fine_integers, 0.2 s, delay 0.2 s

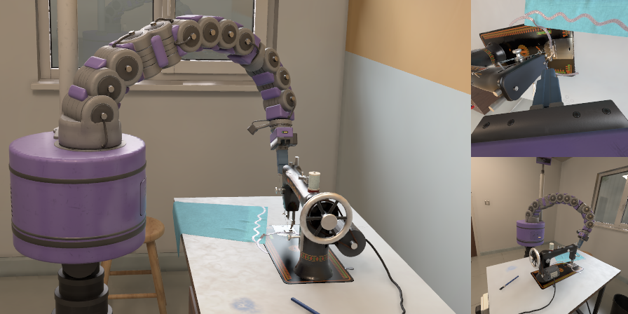R 588 202 932, 0 -44 -90, -1 90 -44, 0. Base. Camera 110 -1795 1495, 16 96 -25, 99 -16 3
58831,20220,93240,171,-30552,7039,0,0,0,0

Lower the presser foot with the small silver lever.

65919,16015,93944,37,-30485,7241,0,10,-23,-3
